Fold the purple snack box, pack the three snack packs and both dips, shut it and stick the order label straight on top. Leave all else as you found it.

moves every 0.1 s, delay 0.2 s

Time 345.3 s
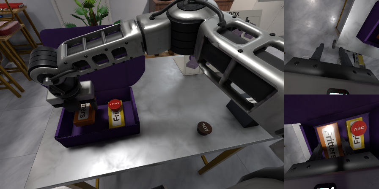C548 R449595317495597524598500521057e521525316 L402575273500600500596500529050e371525208

R500525499
R500516500500500500514
R500507500500500500510
hold
hold
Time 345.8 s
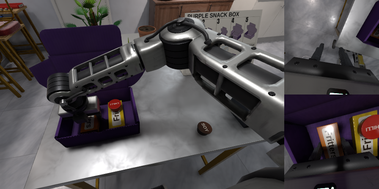C548 R449609317495597524598500521058e519533316 L402575273500600500596500529050e371525208

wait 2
R500478500
R500457500
R500446500e505467500
R503450500500501500504
R511458499500507500500
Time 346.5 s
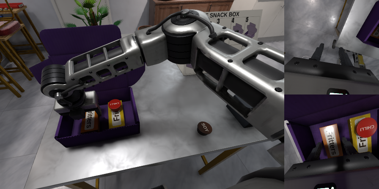C548 R449600317495597524598500521067e521529316 L402575273500600500596500529050e371525208

R522470499500513500500
R534483498500521500500
R544494498500527500500
R549500497500530499500
R551500497500531499505
